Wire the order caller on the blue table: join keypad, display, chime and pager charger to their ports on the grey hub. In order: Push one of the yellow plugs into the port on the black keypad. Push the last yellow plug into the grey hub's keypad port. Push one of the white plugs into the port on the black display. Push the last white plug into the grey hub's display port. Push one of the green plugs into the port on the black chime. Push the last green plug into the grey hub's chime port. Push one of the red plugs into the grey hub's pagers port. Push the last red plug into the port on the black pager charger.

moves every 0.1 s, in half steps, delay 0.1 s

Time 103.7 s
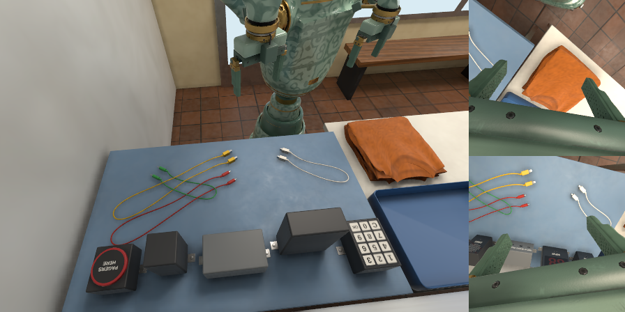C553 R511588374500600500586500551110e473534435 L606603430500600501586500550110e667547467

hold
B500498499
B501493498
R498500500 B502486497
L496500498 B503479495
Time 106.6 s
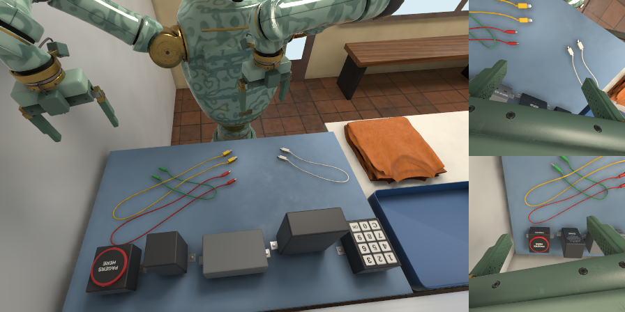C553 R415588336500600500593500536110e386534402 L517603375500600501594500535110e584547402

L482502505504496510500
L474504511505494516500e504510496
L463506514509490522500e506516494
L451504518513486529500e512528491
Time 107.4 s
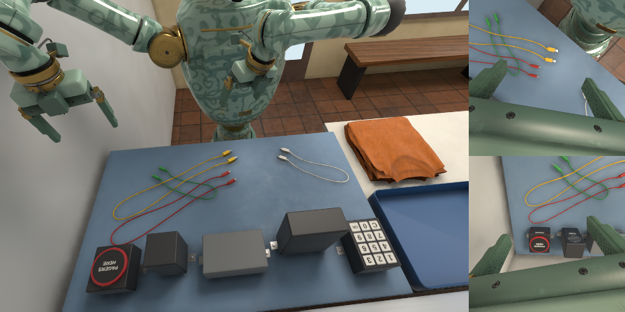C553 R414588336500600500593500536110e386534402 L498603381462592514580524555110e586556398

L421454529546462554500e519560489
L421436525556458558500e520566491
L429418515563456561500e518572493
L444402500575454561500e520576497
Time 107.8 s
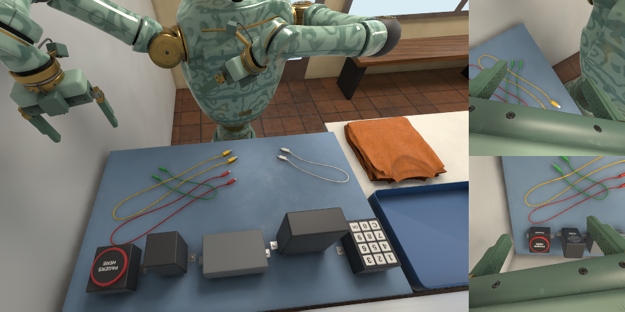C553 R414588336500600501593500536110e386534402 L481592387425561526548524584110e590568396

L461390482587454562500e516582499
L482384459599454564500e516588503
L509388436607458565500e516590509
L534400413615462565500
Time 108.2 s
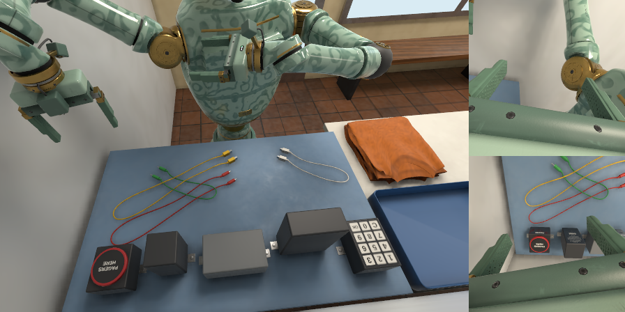C553 R414588336500600501593500536110e386534402 L475568381401503517515473595110e593584396

L559420392621466567500
L581450377625470569500
L600488368625472571500
L614528369623476573500e502592536
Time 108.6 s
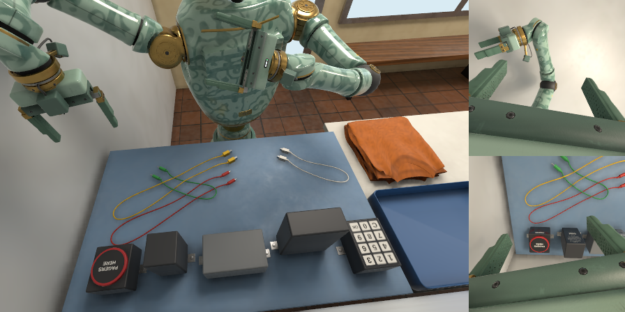C553 R414588336500600500593500536110e386534402 L489554357413459473527414543110e596602400

L619566377623478575500
L621598393619478575500e498580544
L616630415615476575500e498576548
L607652441607474571500e496570550
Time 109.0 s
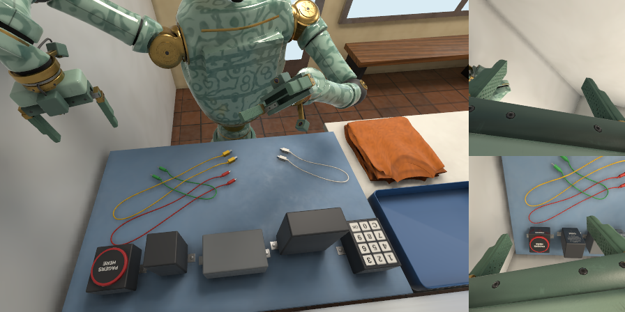C553 R414588336500600500593500536110e386534402 L517574329447473419577444469110e597624411

L598664466601472566500e494564552
L586668492595470562500e494558550
L575664515588468558500e494550550
L567654531578466549500e494542548
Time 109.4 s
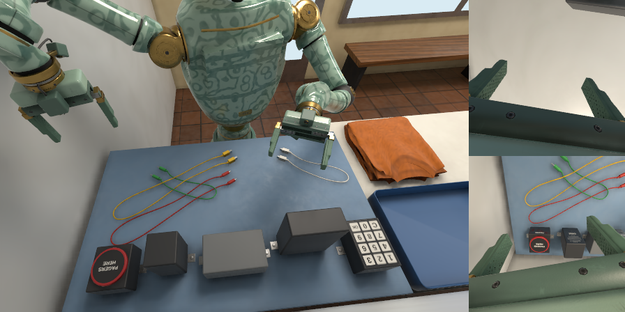C553 R414588336500600501593500536110e386534402 L536610326469518407595511471110e597637422

L558638545570466541500e496534544
L552620554563468535500
L548606556557470528500
L540590556549472522500
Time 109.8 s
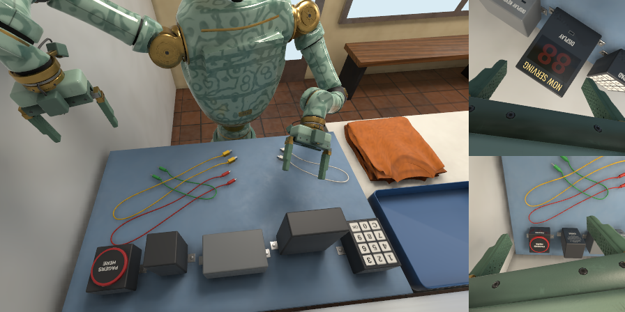C553 R414588336500600501593500536110e386534402 L548638337480554418590544507110e596644432

L534574554541474518500
L530560549533476513500
L524548543528480509500
L519536535522486507500
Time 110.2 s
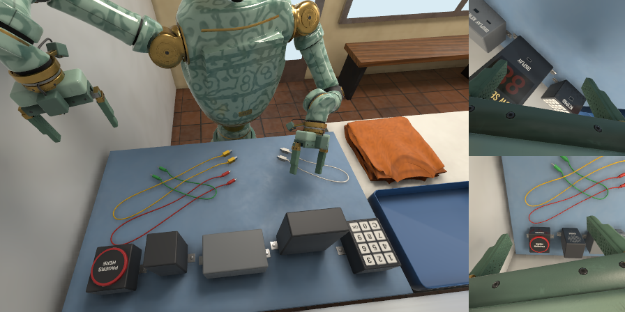C553 R414588336500600501593500536110e386534402 L554650346486570430582548532110e596646437

L513524525516490505500e495508512
L507514514510494502500
L502504506
hold
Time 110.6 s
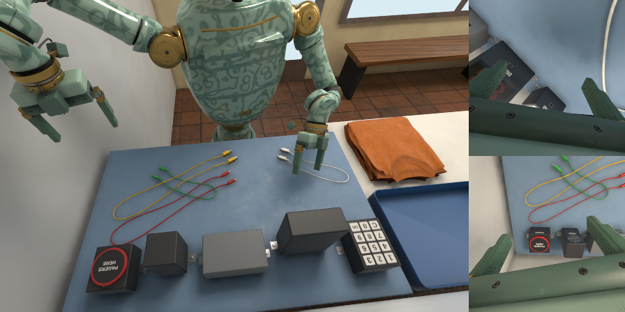C553 R414588336500600500593500536110e386534402 L556655351488577437578547542110e596647440

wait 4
L498498500
hold
hold
hold
R498502502
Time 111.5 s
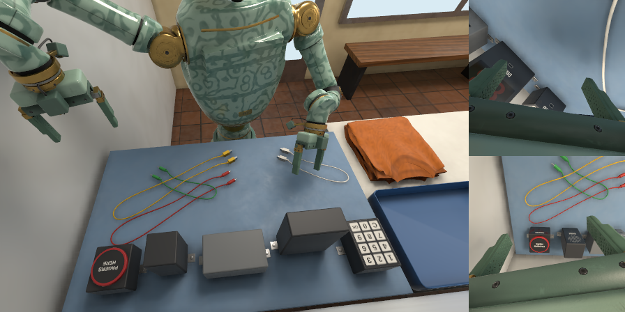C553 R414588336500600501593500536110e386534402 L556655351488577437578547542110e596647440

R496508502
R490520502502500500500e486518493
R484534501506500500500e478532489
R482548503506498498500e473542487
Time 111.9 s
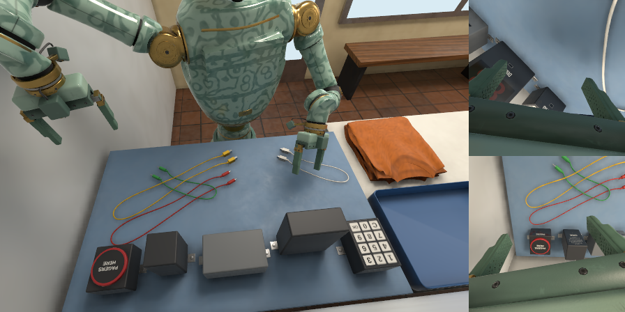C553 R413591336500600502593500536110e385536402 L556655351488577437578547541110e596647440

R482560503506498498500e469552485
R484570505508496500500e465566480
R490582506508494500500e465578476
R498592504508492498500e469588475
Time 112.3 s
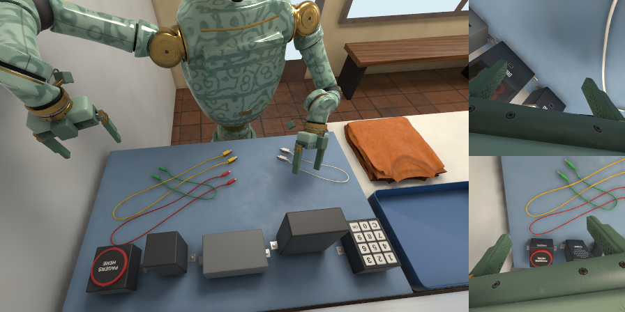C553 R409606337500600507592497539110e378548398 L556655351488577437578547542110e596647440

R508600504508490498500e473600471
R494500502500500500500
hold
hold
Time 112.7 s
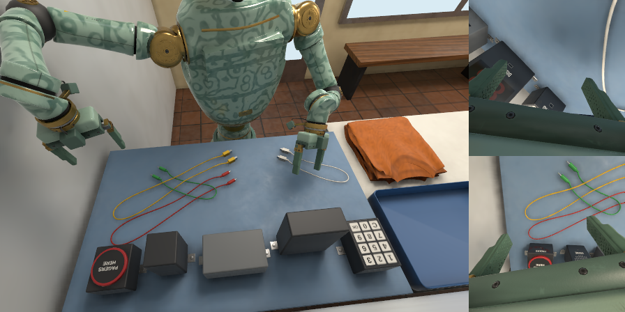C553 R409611337500600509592496540110e375554397 L556655351488577437578547542110e596647440

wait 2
R498498500 L498496502
R498488502e512458507 L498484502e500486500
R498470502e524416511 L498468500e500468502
R500454502498500500500e528404511 L500456502e500454502
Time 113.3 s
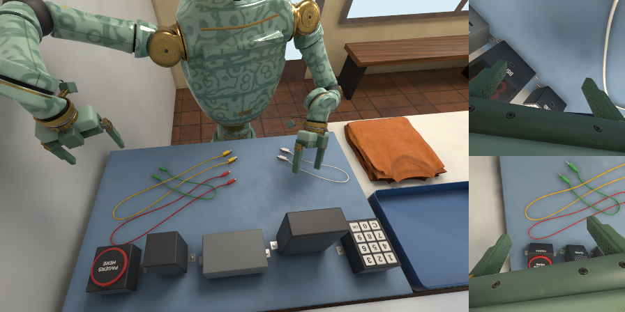C553 R409609337500600509592496540110e376551397 L556652351488577437578547542110e596646439

R502448502e524414509 L500450502e502450500
R500448500e520426505 L500448500e502450500
R500456498e514438501 L500458500e500454504
R500464498500500500500e512446499 L500464500e500456508
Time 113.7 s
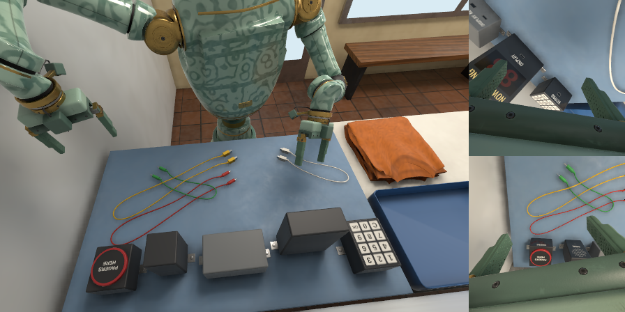C553 R409598338500600508592496540110e382532399 L556642351488577437578547541110e596636439

R500474500e508452496 L502474500e497460512
R502488500e506472496 Le500478508
hold
hold
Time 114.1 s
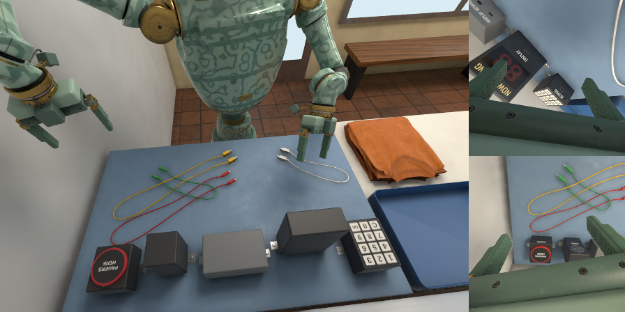C553 R409593338500600509592496540110e384522398 L556638351488577437578547542110e595628441

hold
hold
L498498502 B500501501
B503509507
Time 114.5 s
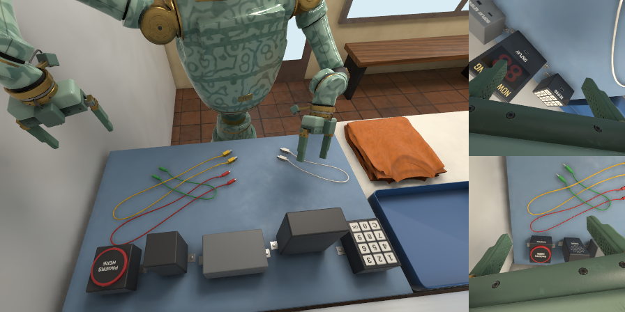C553 R409593337501600509592496540110e384522398 L556638351488577437578547542110e596628441

B506523517
B509535524
B510538526
R506496502500500502500 B508530521
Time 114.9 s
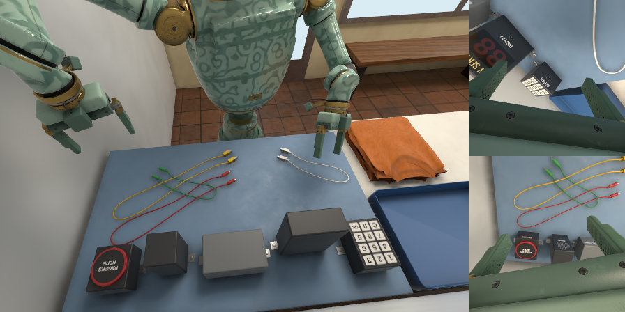C553 R427593334500600509589496545110e396522395 L573638355491577436576547546110e605628446

B504514511
hold
hold
hold
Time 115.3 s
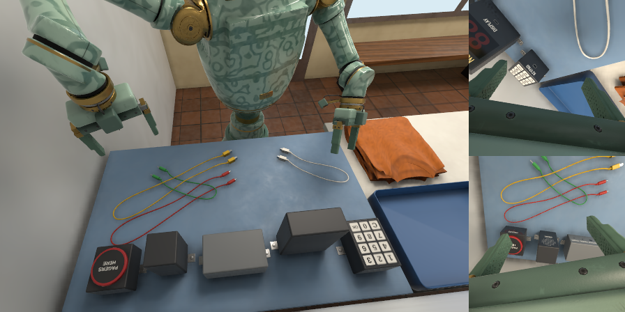C553 R436594333499600509588496547110e407522391 L582637358493577436574547548110e614628452

hold
hold
hold
hold
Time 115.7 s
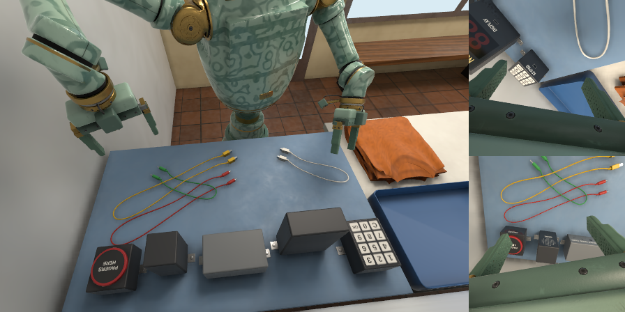C553 R437593333499600509588497547110e407522391 L582638359493577436574547548110e614628452

hold
hold
hold
R498502502
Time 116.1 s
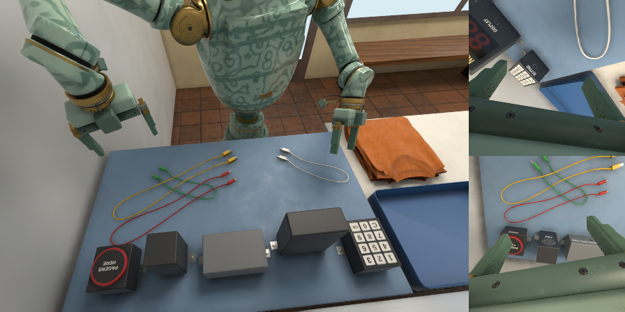C553 R437593333499600509588496547110e407522391 L582638358493577436574547548110e614628452

R496512502500498500500
R496524502502496498500e484526493
R496538504502492498500e474542491
R494552504502490498500e468554489
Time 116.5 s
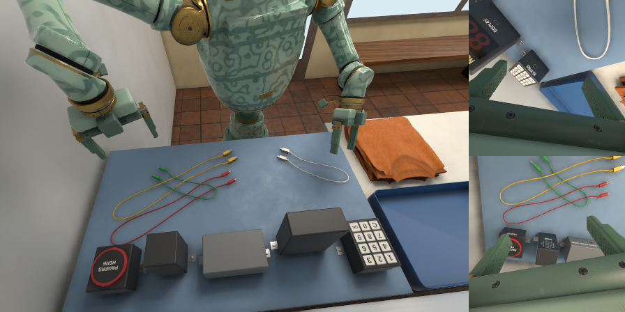C553 R436597333500600510587495549110e405524391 L582638359493577436574547548110e614628452

R498564504500488496500e467568487
R506574506500484496500e467582487
R516582507500482494500e469596485
R528586505496482492500e475606483
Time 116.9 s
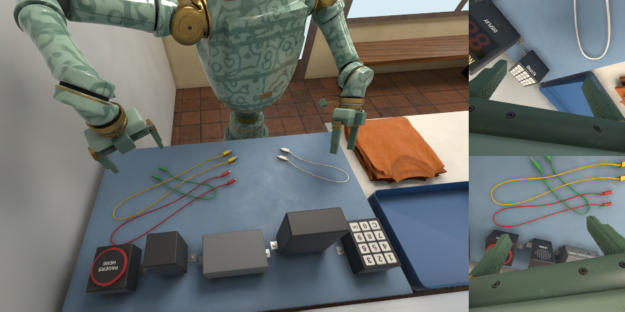C553 R437615334502599510580492560110e396545387 L582638358493577436574547548110e614628452

R542590504494480492500e483614483
R558590505490478490500e495624484
R572584501489478487500e507628484
R588572500487478487500e519624485
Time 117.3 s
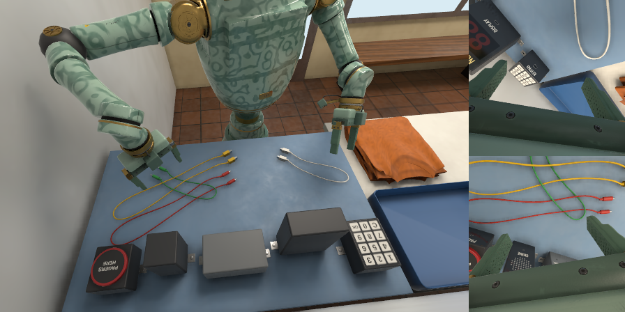C553 R450634334509599505568490573110e395572383 L582637358493577436574547548110e614628452

R596566504485482485500e528622491
R604550501481482483500e540616494
R606538503481484483500e548608496
R604524502481488483500e552596498
